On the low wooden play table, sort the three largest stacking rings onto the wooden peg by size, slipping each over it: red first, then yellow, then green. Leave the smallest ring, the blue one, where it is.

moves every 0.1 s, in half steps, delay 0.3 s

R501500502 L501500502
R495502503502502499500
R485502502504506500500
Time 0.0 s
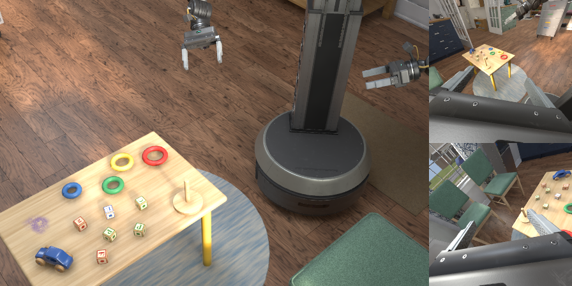C544 R489750599507543410404528506110e514698717 L621748576406533506517531593110e727675581

R471500502512512500500
R456500501518518498500
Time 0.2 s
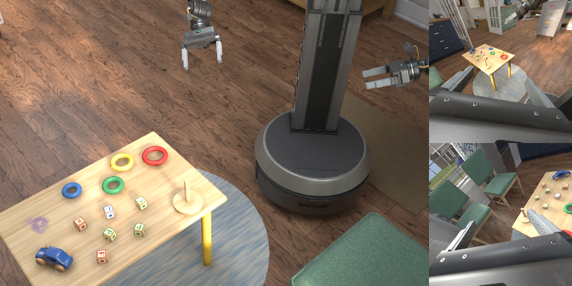C544 R489750599507543410404528506110e514698717 L621748576406533506517531593110e727675581

R449500501522522498500
R449500501525524499500
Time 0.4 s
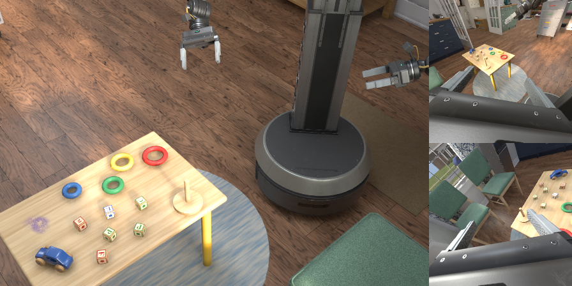C544 R487750599504545411405528510110e513698717 L621748576406533506517531593110e727675581

R449498501525526499500
R454496503525528499500
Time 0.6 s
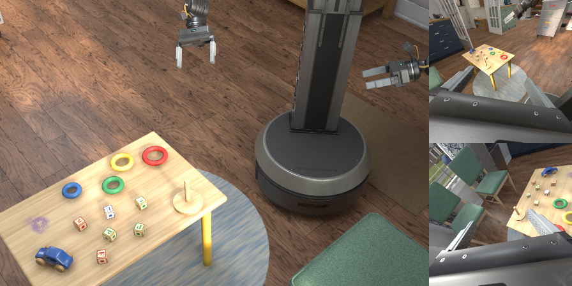C544 R482750599498551414406528519110e511698716 L621748576406533506517531593110e727675581

R455496504525528499500
R457496506525526499500
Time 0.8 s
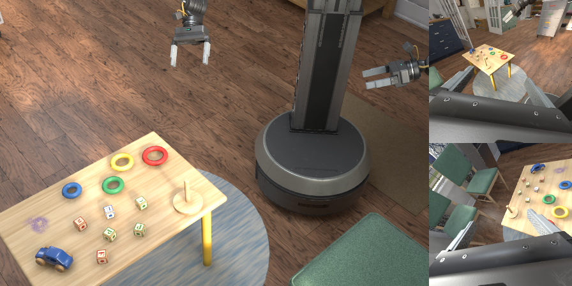C544 R476750599491559420408526530110e508697715 L621748576406533506517531593110e727675581

R457496506525526499500e439498439
R458494505525526499500e433494431
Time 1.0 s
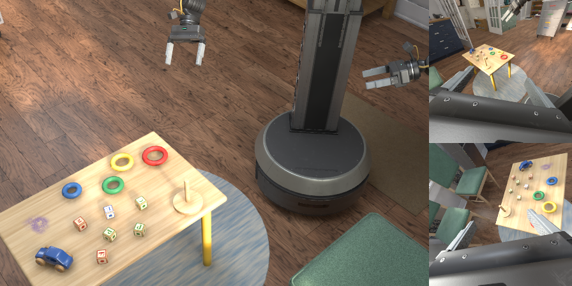C544 R471749598484566427412524541110e505696713 L621748576406533506517531593110e727675581

R457494506527526497500e422486421
R457494506527526497500
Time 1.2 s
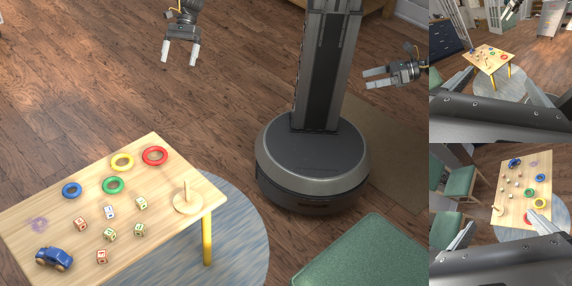C544 R467748599477573435417520551110e501695711 L622748576406533506517531593110e727675581

R454492505525526499500
R449488506525524499500
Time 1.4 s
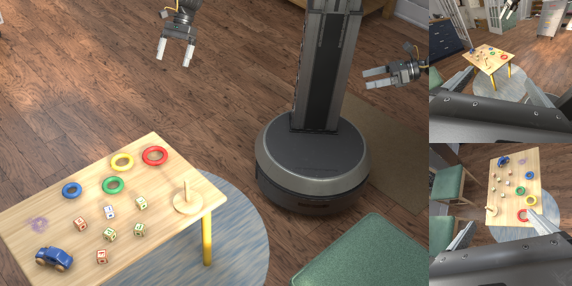C544 R462747599472578444422515561110e496694707 L621748576406533506517531593110e727675581

R452490506522520498500
R459488507515516498500
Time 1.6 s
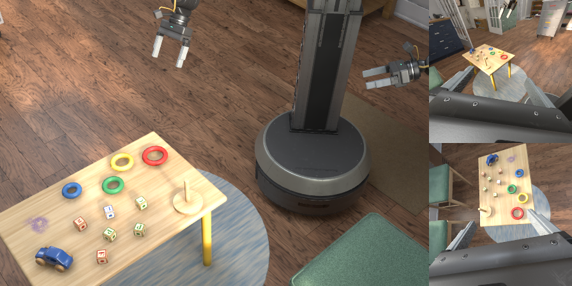C544 R457747599468583455428510569110e489692701 L621748576406533506517531593110e727675581

R471494506509510499500
R482496504
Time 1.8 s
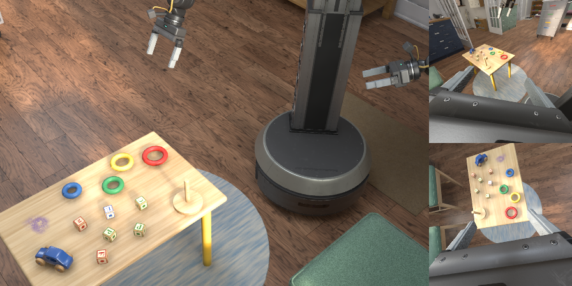C544 R451745599464587465434504575110e481688694 L621748576406533506517531593110e727675581

R493500504502500499500
R499500503
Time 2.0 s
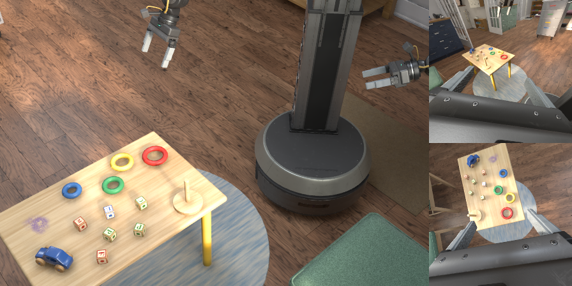C544 R447744600463588471439501579110e477685688 L621748576406533506517531593110e727675581

hold
hold
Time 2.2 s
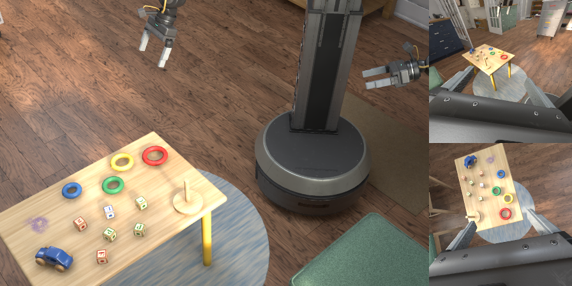C544 R445743600463588472439500580110e475684686 L621748576406533506517531593110e727675581

hold
hold
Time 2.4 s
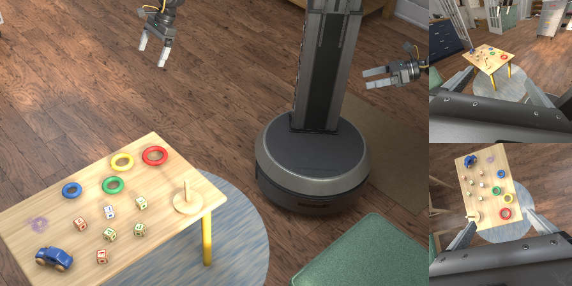C544 R445743600463589472439500579110e475683686 L621748576406533506517531593110e727675581

hold
R503504505
R504504507
hold
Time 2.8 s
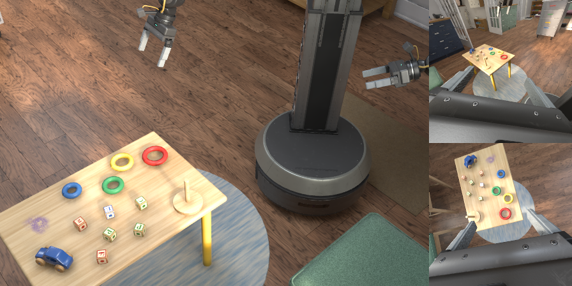C544 R445743600463589472439500579110e474683686 L621748576406533506517531593110e727675581

R503502505
hold
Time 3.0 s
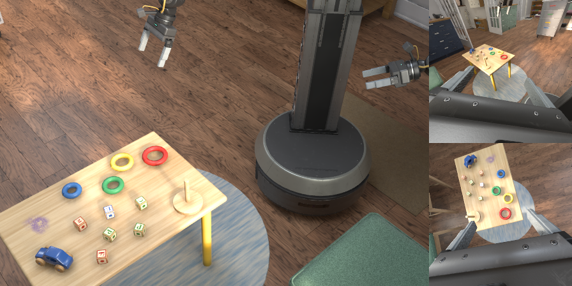C544 R445744600463589472439500579110e475683686 L621748576406533506517531593110e727675581

hold
hold
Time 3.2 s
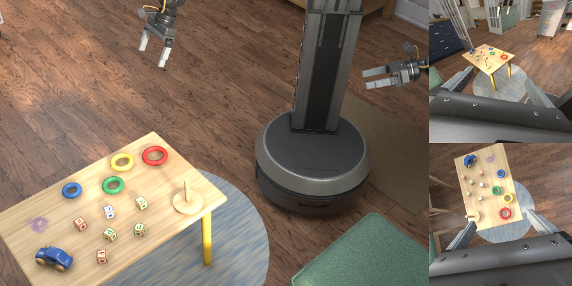C544 R446744600463589472439500579110e475683686 L621748576406533506517531593110e727675581

R502504503 L502504503
R502510503e494516468 L502508503e490510495
R502516503e494524468 L500516504e490516495
R502524503e493528469 L502522503e491524494
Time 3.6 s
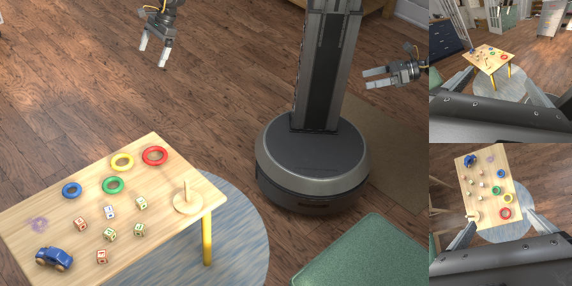C544 R446744600463589472439500579110e475683686 L621748576406533506517531593110e727675581

R502530503e492530468 L501528502e490530495
R502536503e493536469 L501536502e490536495
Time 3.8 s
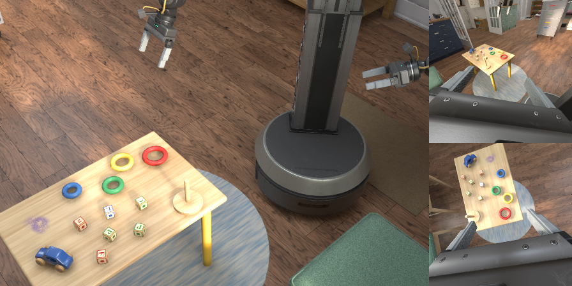C544 R446745600463589472439500579110e475684686 L621749576406533506517531593110e727675581

R502540503e493542469 L502542503e489540493
R502548503e494548471 L502548503e489546493
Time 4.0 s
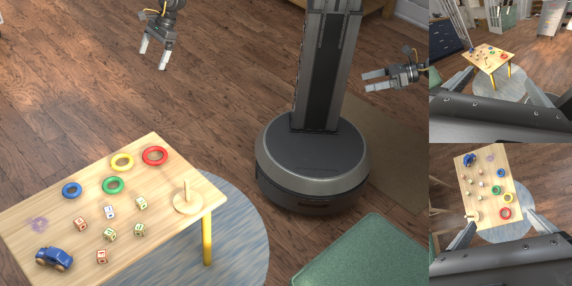C544 R446747600463589472439500579110e475687686 L622752576406533506517531593110e727678581

R502554503e496552472 L501552502e488552496
R502552503e495550470 L499550503e488550496
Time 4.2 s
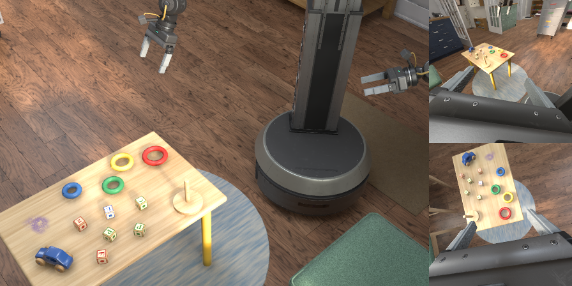C544 R446751600463589472439500579110e475690686 L621756576406533506517531593110e727681581

R502548503e494548471 L502548503e490548495
R502546503e494546471 L502544503e490544495
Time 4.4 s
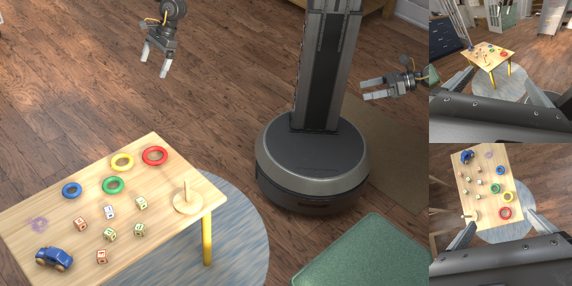C544 R446756600463589472439500579110e475695686 L622761576406533506517531593110e727686581

R502544503e494546471 L501544502e490544495
R502546503e494546471 L501544502e490546495
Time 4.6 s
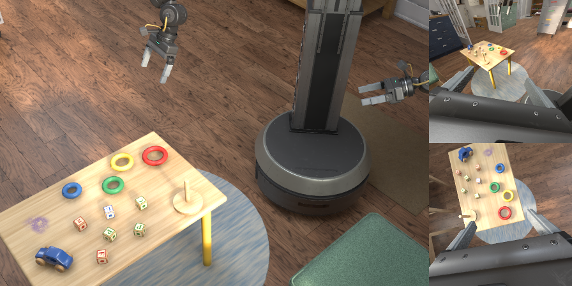C544 R446762600463589472439500579110e476700686 L621766576406533506517531593110e727691581

R502542503e492544472 L501540502e492542495
R502542503e492544472 L502542503e492542495
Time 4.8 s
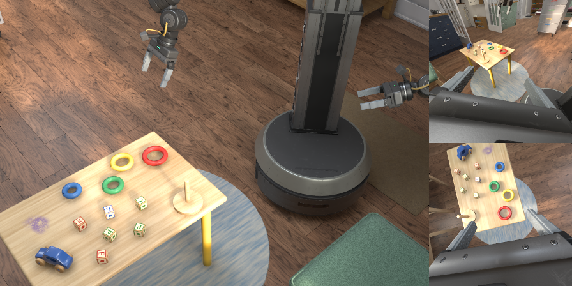C544 R446766600463589472439500579110e476704686 L621771576406533506517531593110e727695581

R502540503e492544472 L502542503e491542494
R502544503e494546471 L502544503e490544495
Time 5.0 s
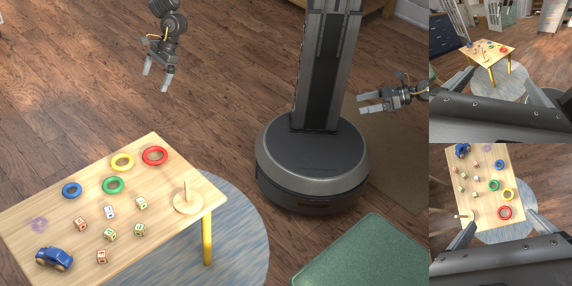C544 R446771600463589472439500579110e476709686 L621775576406533506517531593110e726700581

R501544502e494546471 L501542502e490544495
R502542503e494544471 L501542502e492544495
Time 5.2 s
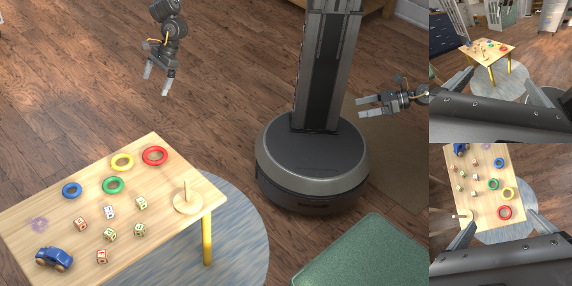C544 R446775600463589472439500579110e476713686 L621780576406533506517531593110e727704581

R502540503e492544472 L501540502e492542495
R502544503e493546474 L502544503e491546496
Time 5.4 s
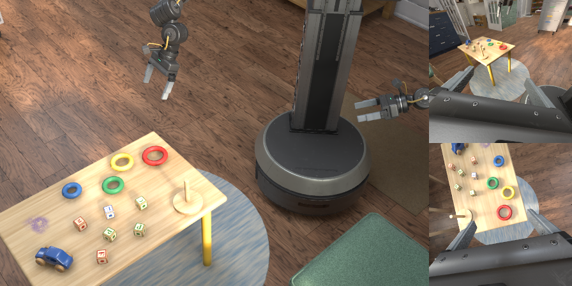C544 R446780600463589472439500579110e476718686 L622784576406533506517531593110e727709581

R501546502e495546473 L501544502e490546495
R502544503e495546473 L499544503e490544495
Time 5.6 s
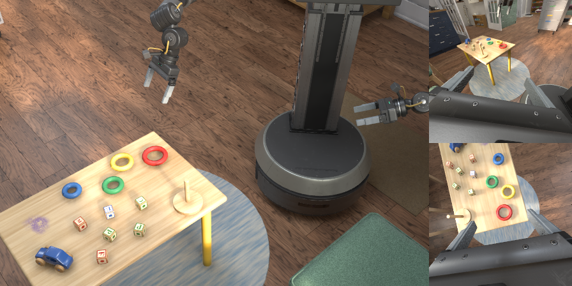C544 R446784600463589472439500579110e476722686 L621789576406533506517531593110e727713581

R502542503e493544474 L501542502e491544494
R502542503e493544474 L502542503e492544495
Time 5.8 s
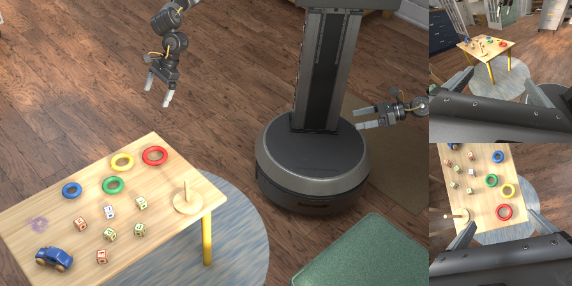C544 R446788600463589472439500579110e476727686 L622793576406533506517531593110e727718581

R501542502e493544474 L501542502e492544495
R501542502e493544474 L501542502e492544495
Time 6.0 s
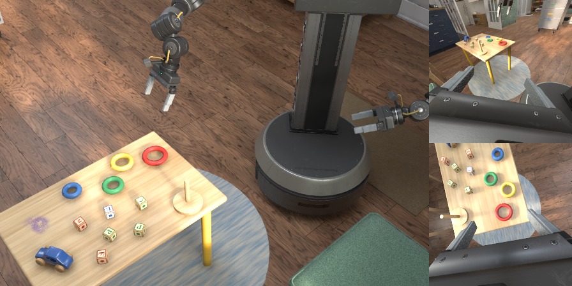C544 R446793600463589472439500579110e476731686 L621798576406533506517531593110e726722581

R502546503e494546475 L501544502e491546496
R502546503e494546475 L501544502e492544495
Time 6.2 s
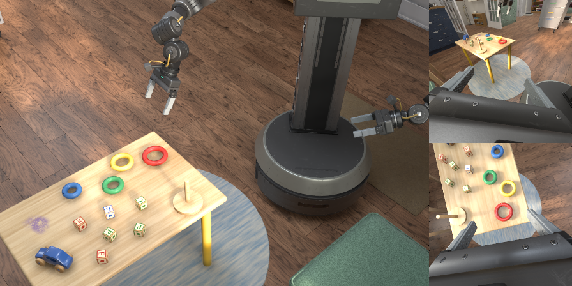C544 R446797600463589472439500579110e476735686 L622802576406533506517531593110e727726581

R502548503e494548475 L502546503e491548496
R501542502e494546475 L501542502e492544495
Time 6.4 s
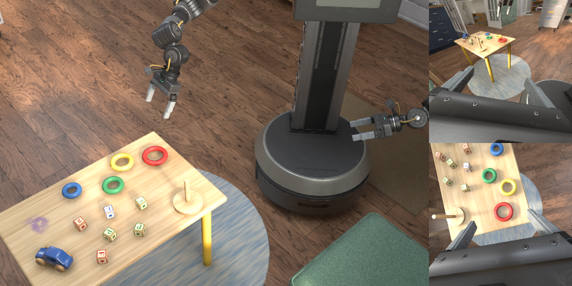C544 R446801600463589472439500579110e476740686 L621806576406533506517531593110e727731581

R501544502e494546475 L501544502e491546496
R501542502e494544475 L501542502e492544495
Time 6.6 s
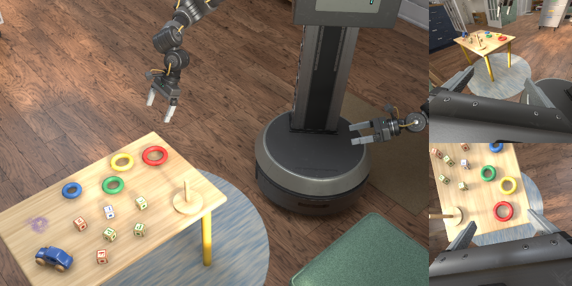C544 R446806600463589472439500579110e476744686 L621811576406533506517531593110e726735581

R502542503e494544475 L502544503e491544496
R502540503e494542475 L501540502e492542495
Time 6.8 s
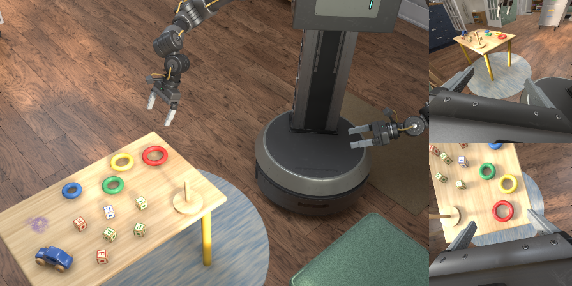C544 R446811600463589472439500579110e476749686 L621815576406533506517531593110e727740581

R502542503e494544475 L499540503e492544495
R501544502e495546477 L501544502e493546497
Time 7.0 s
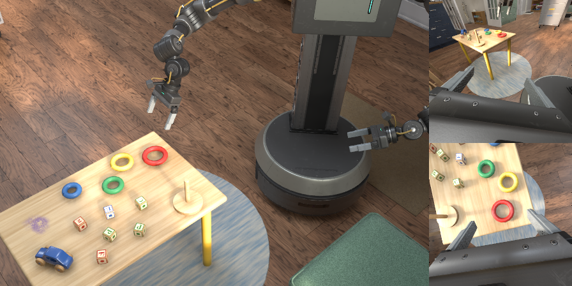C544 R446815600463589472439500579110e476753686 L622820576406533506517531593110e726744581

R501542502e495544477 L501544502e493544497
R501542502e495544477 L501542502e491544496
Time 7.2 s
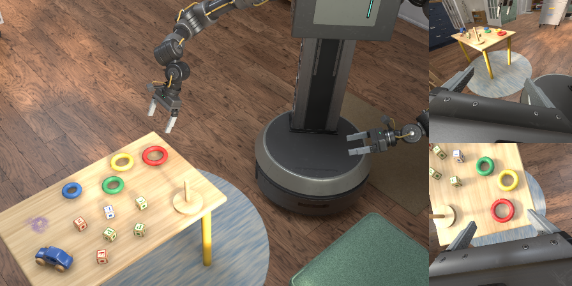C544 R446819600463589472439500579110e476758686 L621824576406533506517531593110e726749581

R501542502e493542478 L501542502e492542495
R502542503e493542478 L501540502e492542495
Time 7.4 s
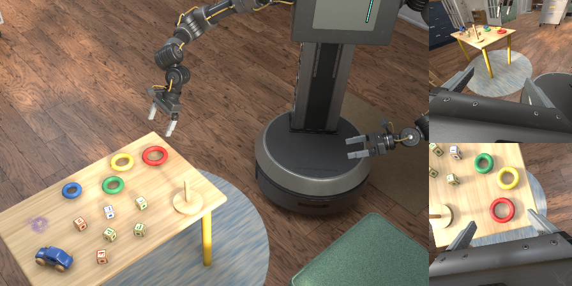C544 R446824600463589472439500579110e476762686 L622829576406533506517531593110e726753581

R502542503e493544478 L501542502e493544497
R501542502e493544478 L501542502e493544497
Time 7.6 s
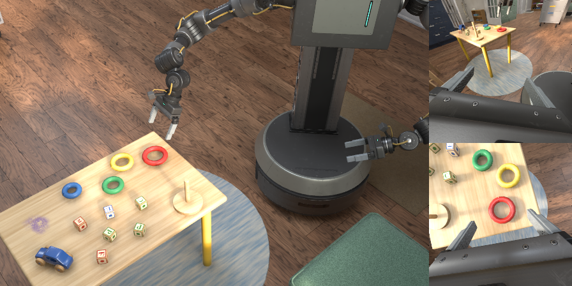C544 R446828600463589472439500579110e476767685 L621833576406533506517531593110e726757581

R501542502e493544478 L501542502e493546497
R499538503e493542478 L501538502e495542496
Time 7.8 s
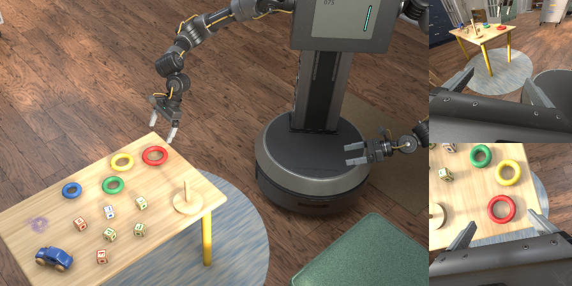C544 R446833600463589472439500579110e476771685 L621837576406533506517531593110e726762581

R499532503e491538478 L501532502e497536495
R501524502e491530478 L501524502e494528494
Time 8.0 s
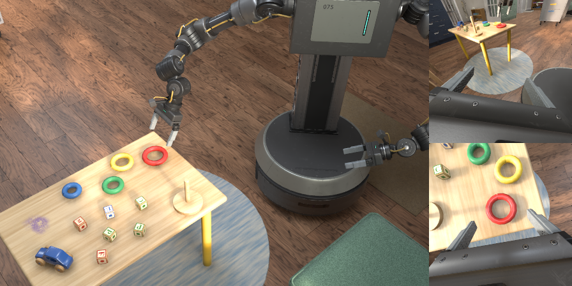C544 R446837600463589472439500579110e475775685 L621841576406533506517531593110e726766581

R501518502e493520478 L499518503e492520495
R501510502e494512480 L499512503e493514497
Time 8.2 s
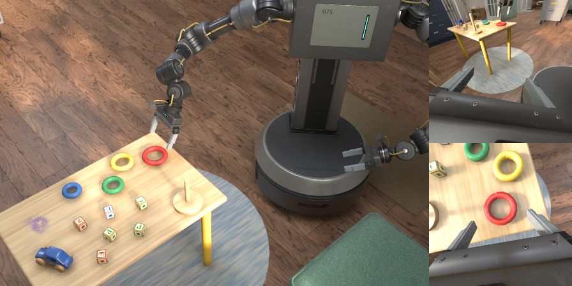C544 R446841600463589472439500579110e475780685 L622845576406533506517531593110e727770581

R502506503
hold
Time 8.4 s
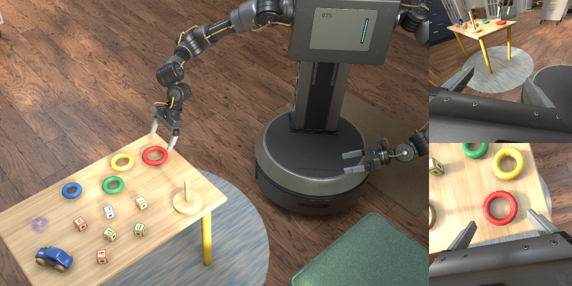C544 R446843600463589472439500579110e475783685 L622847576406533506517531593110e727773581

hold
L502502503
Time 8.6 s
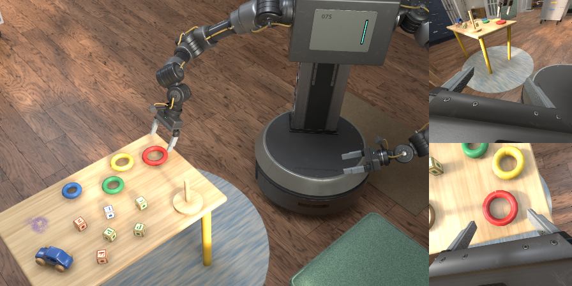C544 R446844600463589472439500579110e475784685 L621848576406533506517531593110e727774580

hold
hold
R496512498
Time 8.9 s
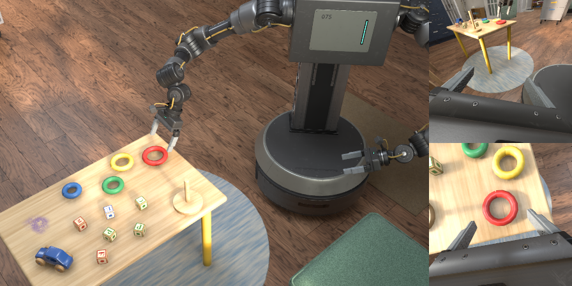C544 R446844600463589472439500579110e475784685 L621848576406533506517531593110e727774581

R489526493
R483540487
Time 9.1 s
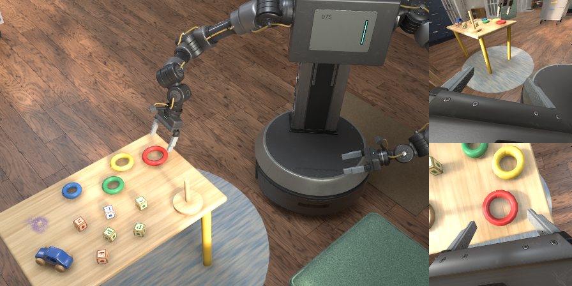C544 R446844600463589472439500579110e475784685 L622848576406533506517531593110e727774581

R478550483
R482548486
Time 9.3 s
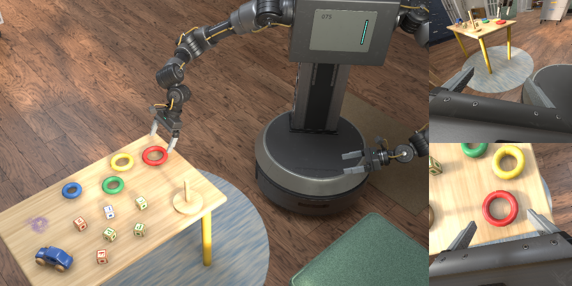C544 R445845600463589472439500579110e475784685 L622848576406533506517531593110e727774581

R485542491
R490528492
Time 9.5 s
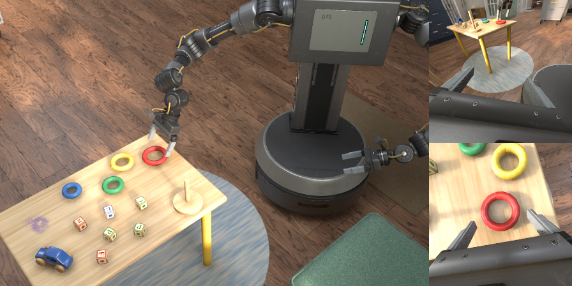C544 R443850598463589472439500579110e476786683 L622848576406533506517531593110e727774581

R495518496
R497510499
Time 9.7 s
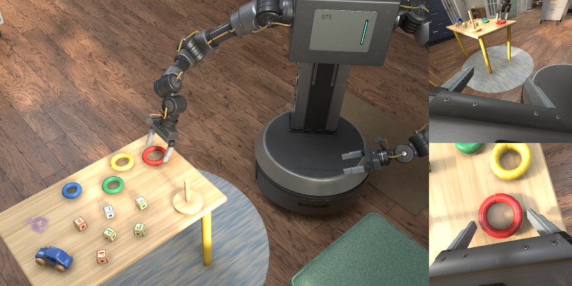C544 R441855596463589472439500579110e476787682 L622848576406533506517531593110e727774581

hold
hold
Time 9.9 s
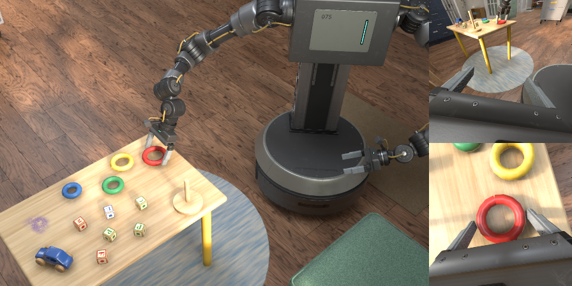C544 R440857595463589472439500579110e477788681 L622848576406533506517531593110e727774581

R501500502499500498483
hold
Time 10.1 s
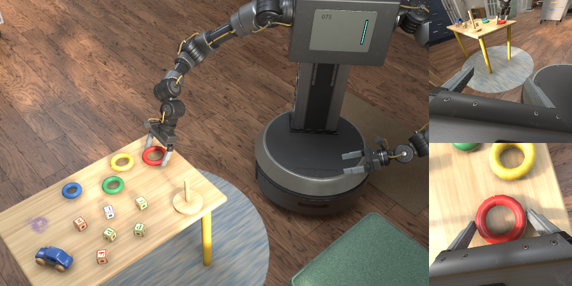C544 R439858595463589472439500579110e477789680 L622848576406533506517531593110e727774581

hold
hold
hold
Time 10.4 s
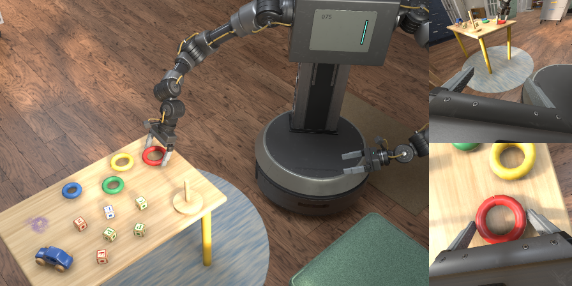C544 R439858595464589472439500579110e477789680 L622848576406533506517531593110e727775581

hold
hold
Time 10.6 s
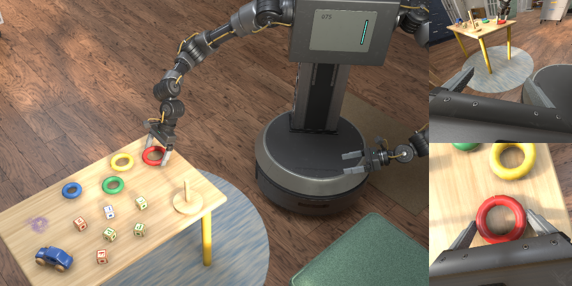C544 R439858595464589472439501579105e477789680 L622848576406533506517531593110e727775581

hold
R501500502
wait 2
R504484495
R509468487
R520444471e491502451
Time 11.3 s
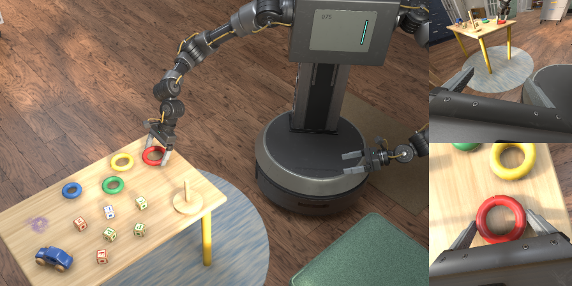C544 R439858595464589472439500579104e477788680 L622848576406533506517531593110e727775581

R531428455500496500500
R539420438500492500500e471480412
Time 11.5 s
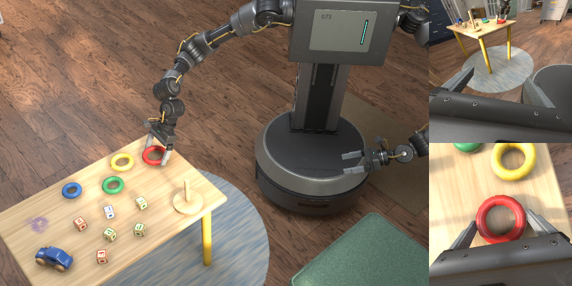C544 R440856594464589472439501579104e476788680 L621848576406533506517531593110e727775581

R543424429500490500500e455450401
R545430425500488500500e453434395
